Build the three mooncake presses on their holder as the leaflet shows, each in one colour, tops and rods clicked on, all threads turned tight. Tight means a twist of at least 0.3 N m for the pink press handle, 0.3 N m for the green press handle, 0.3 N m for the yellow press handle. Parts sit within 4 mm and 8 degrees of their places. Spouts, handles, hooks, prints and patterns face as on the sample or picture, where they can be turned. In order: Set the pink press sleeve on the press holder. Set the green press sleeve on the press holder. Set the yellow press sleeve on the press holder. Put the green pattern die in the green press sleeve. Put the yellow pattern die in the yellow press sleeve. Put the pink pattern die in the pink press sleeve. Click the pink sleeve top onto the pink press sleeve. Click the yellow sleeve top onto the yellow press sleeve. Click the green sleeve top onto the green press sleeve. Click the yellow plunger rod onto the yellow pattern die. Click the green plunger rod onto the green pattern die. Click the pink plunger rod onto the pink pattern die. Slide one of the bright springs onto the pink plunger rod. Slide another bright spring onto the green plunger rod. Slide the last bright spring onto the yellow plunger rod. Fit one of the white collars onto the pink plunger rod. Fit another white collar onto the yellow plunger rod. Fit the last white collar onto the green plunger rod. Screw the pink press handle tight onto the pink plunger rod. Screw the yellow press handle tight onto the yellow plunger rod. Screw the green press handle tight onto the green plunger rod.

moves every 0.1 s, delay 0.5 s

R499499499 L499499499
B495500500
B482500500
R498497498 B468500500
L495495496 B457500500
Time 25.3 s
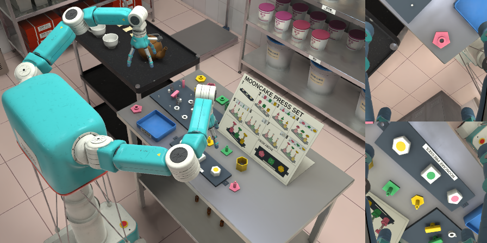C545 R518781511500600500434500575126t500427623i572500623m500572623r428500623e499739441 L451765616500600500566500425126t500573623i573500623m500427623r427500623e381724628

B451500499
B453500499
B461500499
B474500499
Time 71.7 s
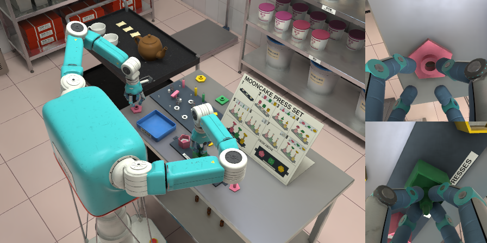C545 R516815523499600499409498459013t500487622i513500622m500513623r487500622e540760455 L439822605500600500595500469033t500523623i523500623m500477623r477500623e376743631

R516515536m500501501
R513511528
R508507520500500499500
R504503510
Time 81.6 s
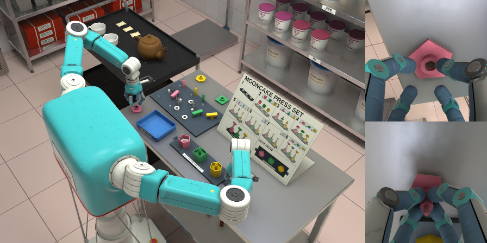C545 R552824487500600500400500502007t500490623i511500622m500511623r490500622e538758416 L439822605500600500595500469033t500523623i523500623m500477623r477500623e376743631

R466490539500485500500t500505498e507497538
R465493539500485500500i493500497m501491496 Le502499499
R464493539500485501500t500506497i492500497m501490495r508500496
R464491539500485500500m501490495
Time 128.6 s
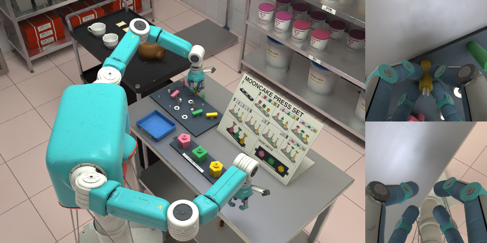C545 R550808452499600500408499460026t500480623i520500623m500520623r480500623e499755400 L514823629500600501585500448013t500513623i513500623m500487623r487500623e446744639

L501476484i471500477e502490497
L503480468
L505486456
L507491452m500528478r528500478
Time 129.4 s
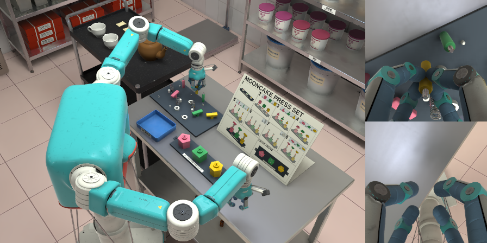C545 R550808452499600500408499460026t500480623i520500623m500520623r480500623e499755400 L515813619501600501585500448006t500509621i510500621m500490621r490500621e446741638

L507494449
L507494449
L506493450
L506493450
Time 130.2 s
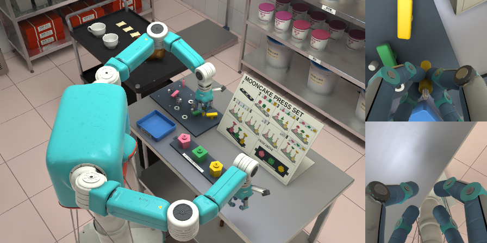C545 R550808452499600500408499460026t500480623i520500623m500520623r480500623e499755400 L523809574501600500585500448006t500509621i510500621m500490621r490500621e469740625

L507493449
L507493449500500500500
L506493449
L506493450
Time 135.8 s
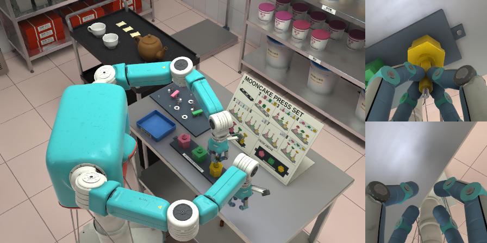C545 R550808452499600500408499460026t500480623i520500623m500520623r480500623e499755400 L534809503501600500585499448009t500511622i511500622m500489622r489500622e498745566

L496481532
L495499546t500502501r497500501
L495507553e491497548
L495507554e488498547
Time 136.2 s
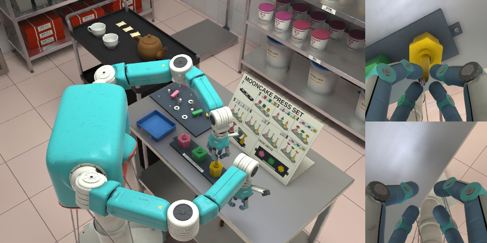C545 R550808452499600501408499460026t500480623i520500623m500520623r480500623e499755400 L534802504501600500585499448018t500516622i516500622m500484621r485500622e497742566

L494507552
L494508553
L495507553
L495506552
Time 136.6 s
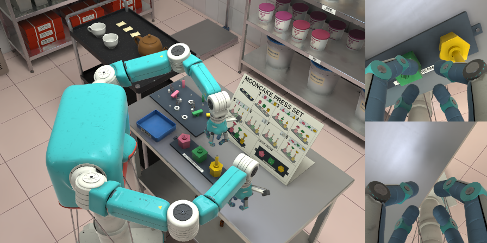C545 R550808452499600501408499460026t500480623i520500623m500520623r480500623e499755400 L533797517501600500585499448027t500520623i520500623m500480623r480500623e495738579

L495507552
L495507553
L495507553
L495507552
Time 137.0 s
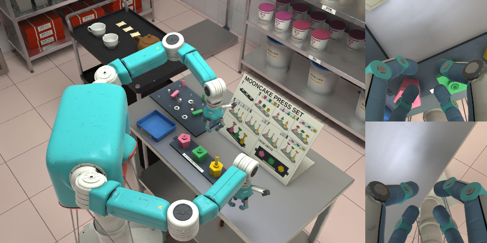C545 R550808452499600501408499460026t500480623i520500623m500520623r480500623e499755400 L530801543501600500585499448028t500521623i521500623m500479623r479500623e489738600

L495507552
L495506552e474500522
L495506552e475499519
L495507552
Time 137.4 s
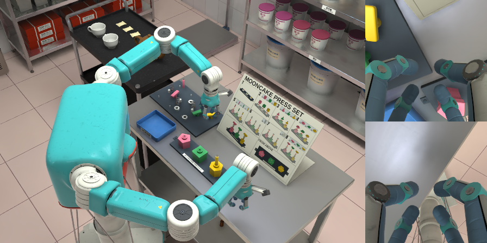C545 R550808452499600501408499460026t500480623i520500623m500520623r480500623e499755400 L528805567501600500585500448028t500521623i521500623m500479623r479500623e478740616

L496507551
L496506549
L496504538
L497503526
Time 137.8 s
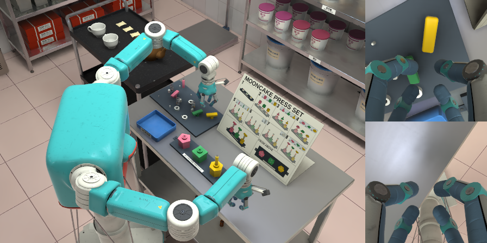C545 R550808452499600500408499460026t500480623i520500623m500520623r480500623e499755400 L526808590500600500585500448028t500521623i521500623m500479623r479500623e467741627

L498501513
L499499505
hold
hold
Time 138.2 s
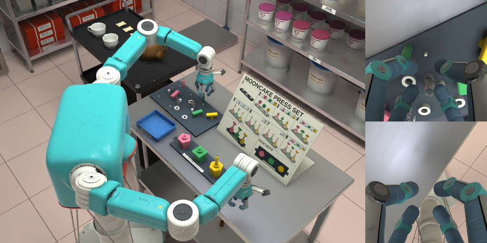C545 R550808452499600500408499460026t500480623i520500623m500520623r480500623e499755400 L524812612500600500585500448028t500521623i521500623m500479623r479500623e457742634

L499505499499500500500
L499513499
L500517500
L500517500
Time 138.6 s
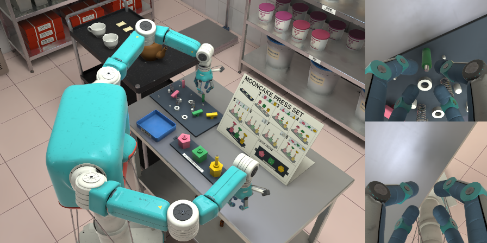C545 R550808452499600500408499460026t500480623i520500623m500520623r480500623e499755400 L523812617500600501585500448028t500521623i521500623m500479623r479500623e454743635

L499514499500500499500
L499510499
L499504500
hold
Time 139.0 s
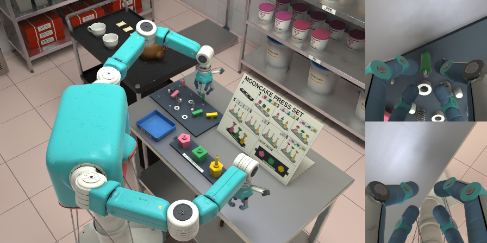C545 R550808452499600500408499460026t500480623i520500623m500520623r480500623e499755400 L523816617500600500585500448028t500521623i521500623m500479623r479500623e455744635

L499499500
hold
Lt500495500i497500501m500503501r505500500
Lt500489500i490500501m500510501r511500500
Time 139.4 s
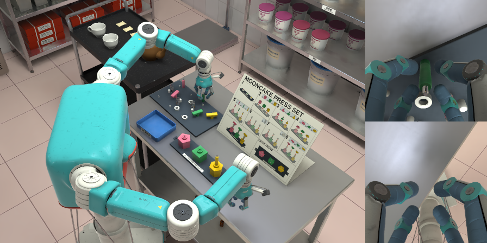C545 R550808452499600500408499460026t500480623i520500623m500520623r480500623e499755400 L523822617501600500585499448028t500521623i521500623m500479623r479500623e456747635

Lt500491496i488500495m500512495r513500494
Lt500497499i496500499m500503499r503500499
Lt500496498i494500497m500506497r505500497
Lt500486494i481500490m500518491r518500491
Lt500476484i467500474m500533475r532500475
Lt500472477i463500464m500537464r537500465
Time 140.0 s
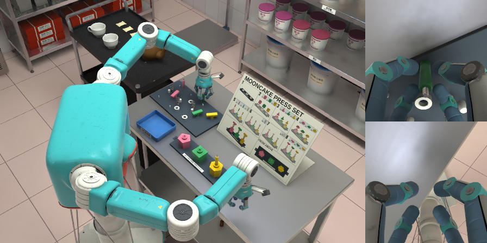C545 R550808452499600500408499460026t500480623i520500623m500520623r480500623e499755400 L523823617501600500585499448022t500517624i519500624m500481624r482500624e456747635

L499497500t500475480i465500468m500535468r535500469
L499487500t500476482i467500471m500533471r533500472
L499478497t500477483i468500473m500532473r531500474
L497476483t500478483
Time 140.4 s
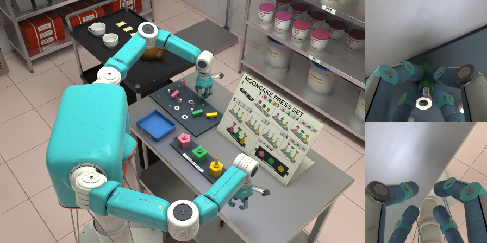C545 R550808452499600500408499460026t500480623i520500623m500520623r480500623e499755400 L523823617501600500585499448009t500511622i511500622m500488621r489500621e456747635

L496479467t500478484i469500474m500531474r530500475e505489495
L496485456i469500475m500531475
L495490450t500479484i470500475
L495492449m500530475r530500476
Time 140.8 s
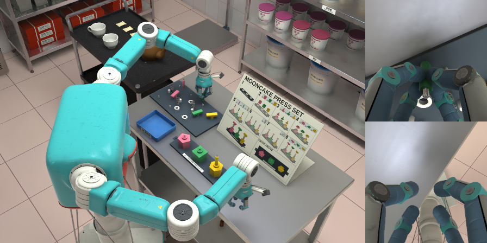C545 R550808452499600500408499460026t500480623i520500623m500520623r480500623e499755400 L523822617501600500585499448006t500509621i510500621m500490621r490500621e456746635

L495492448t500479485i470500476m500530476
L495492447
L495492448500500501500e525495479
L495492449
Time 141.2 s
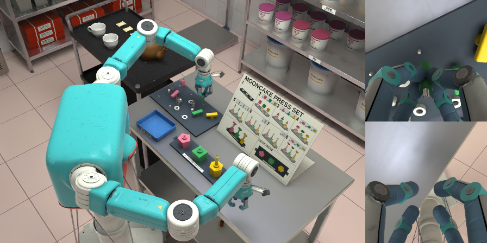C545 R550808452499600500408499460026t500480623i520500623m500520623r480500623e499755400 L522812604501600500585499448006t500509621i510500621m500490621r490500621e457742634

L495492449
L495491448
L495491448r529500477
L495492448
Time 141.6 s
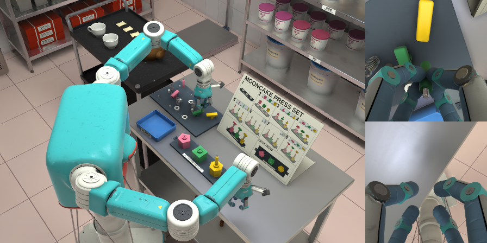C545 R550808452499600500408499460026t500480623i520500623m500520623r480500623e499755400 L521810584501600500585499448006t500509621i510500621m500490621r490500621e466741628

L495492449
L495492450
L495493453e517493462
L496493462500500499500e512494469
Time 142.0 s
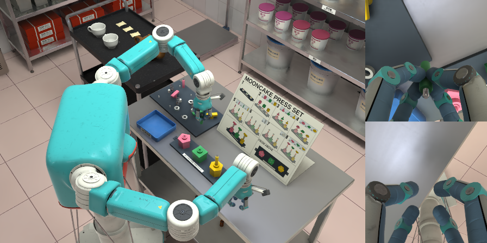C545 R550808452499600500408499460026t500480623i520500623m500520623r480500623e499755400 L519806558500600499585500448006t500509621i510500621m500490621r490500621e478740617

L497495474
L498497487
hold
hold
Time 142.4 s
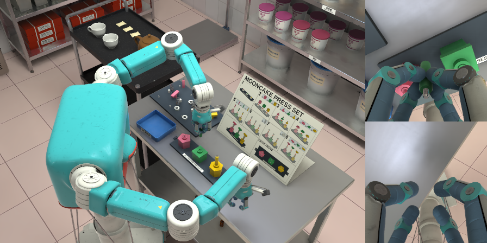C545 R550808452499600500408499460026t500480623i520500623m500520623r480500623e499755400 L518803535500600499585500448006t500509621i510500621m500490621r490500621e488739601

hold
L499505500500500499500
L499510500
L499510500500500499500
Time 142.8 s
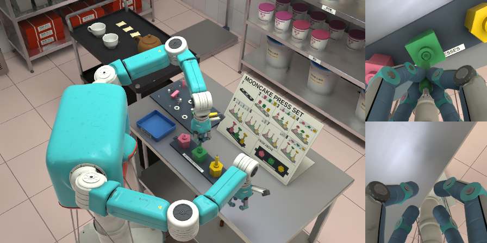C545 R550808452499600500408499460026t500480623i520500623m500520623r480500623e499755400 L517802523501600499585499448006t500509621i510500621m500490621r490500621e492737591

L499507501
L498506501
L499505500
L499503499
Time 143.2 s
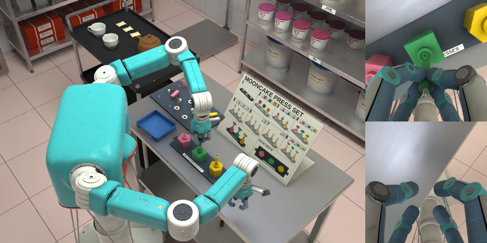C545 R550808452499600500408499460026t500480623i520500623m500520623r480500623e499755400 L517803523501600499585498448006t500509621i510500621m500490621r490500621e492738591

L499500500
hold
hold
L499503500
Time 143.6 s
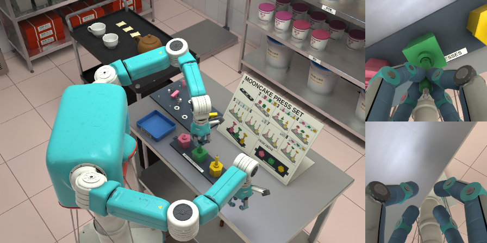C545 R550808452499600500408499460026t500480623i520500623m500520623r480500623e499755400 L517807523502600499585498448006t500509621i510500621m500490621r490500621e493740591

L499507500
L499509500
L499512500
L499512501
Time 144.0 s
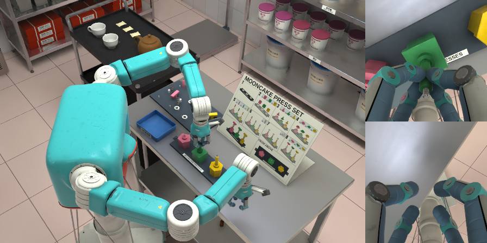C545 R550808452499600500408499460026t500480623i520500623m500520623r480500623e499755400 L517808523502600499585498448006t500509621i510500621m500490621r490500621e493740591

L499510501
L499505501i470500475r530500476
L499499501
L499492500
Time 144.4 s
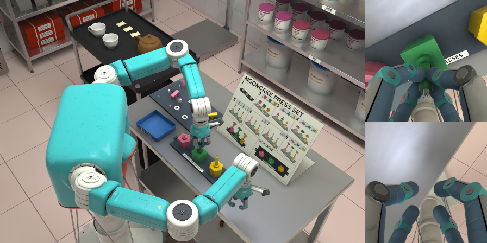C545 R550808452499600500408500460026t500480623i520500623m500520623r480500623e499755400 L517809523503600499585497448006t500509621i510500621m500490621r490500621e493741591

L499487500
L499485500
L499487500
hold
L499497500
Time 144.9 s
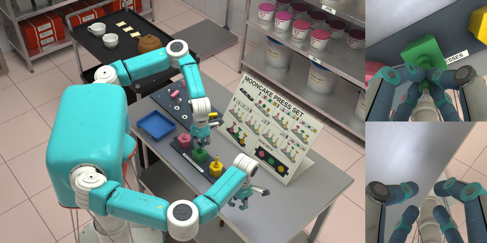C545 R550808452499600500408499460026t500480623i520500623m500520623r480500623e499755400 L517809523502600499585498448006t500509621i510500621m500490621r490500621e493741591

L499498500
hold
L499499500
L499502500
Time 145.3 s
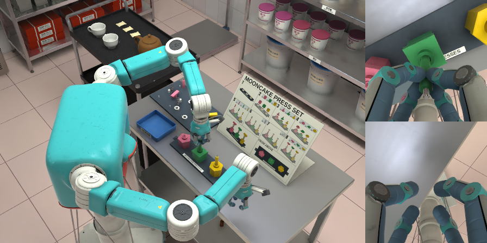C545 R550808452499600500408499460026t500480623i520500623m500520623r480500623e499755400 L517805523502600499585498448006t500509621i510500621m500490621r490500621e492739591

L499506500
L499509500
L499510500
L499507500
L499504500
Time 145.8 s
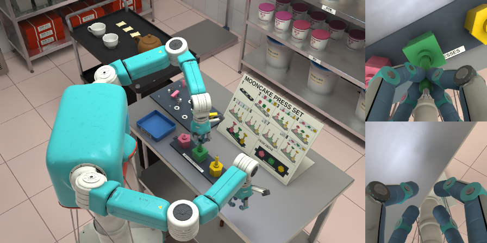C545 R550808452499600500408499460026t500480623i520500623m500520623r480500623e499755400 L517804523502600499585498448006t500509621i510500621m500490621r490500621e492738591

hold
hold
Lt500484489i476500483m500524483r524500483
L499499500t500494497i491500496m500509496r509500496
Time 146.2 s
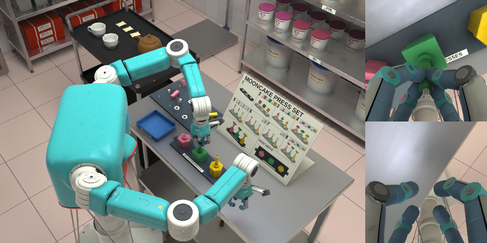C545 R550808452499600500408499460026t500480623i520500623m500520623r480500623e499755400 L517808523502600499585498448006t500509621i510500621m500490621r490500621e493741591

L499498500t500501500i501500500m500499500r499500500
L499496500t500502500i502500500m500498500r498500500
L499488500t500503499i503500499m500497499r497500499
L499477501t500504499i503500499m500497499r497500499
L498468506t500507501i507500501m500493501r492500501
L497467514t500507502i507500502
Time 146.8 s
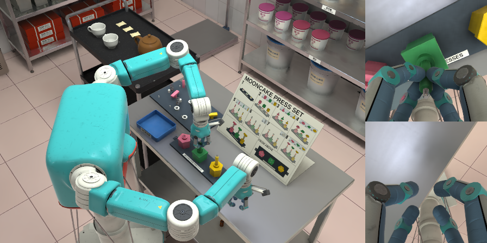C545 R550808452499600500408499460026t500480623i520500623m500520623r480500623e499755400 L517809523502600499585498448008t500510622i511500622m500489622r490500621e493741591

L494481529i506500502m500494502r494500502e486488526
L492498544t500503501e481496538
L492506551r498500501e477502543
L492507552
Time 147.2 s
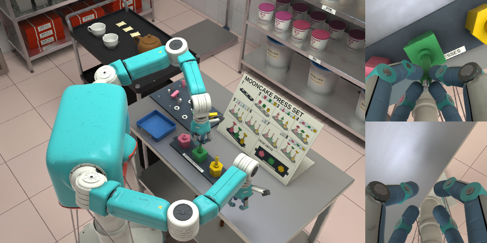C545 R550808452499600500408499460026t500480623i520500623m500520623r480500623e499755400 L517802524502600499585498448015t500514621i514500621m500486621r486500621e492739591

L492506551t500501500i501500500m500499500
L491506550
L491506550
L492506550
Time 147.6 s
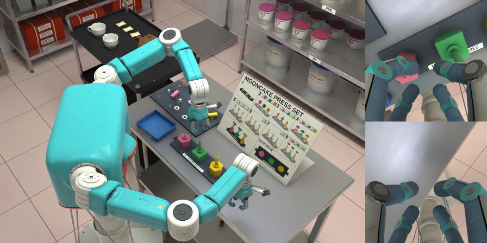C545 R550808452499600501408499460026t500480623i520500623m500520623r480500623e499755400 L514797538502600499585498448027t500520623i520500623m500480623r480500623e486734602

L492506550500500501500
L492506550
L492506550e465499519
L492506550e466498516
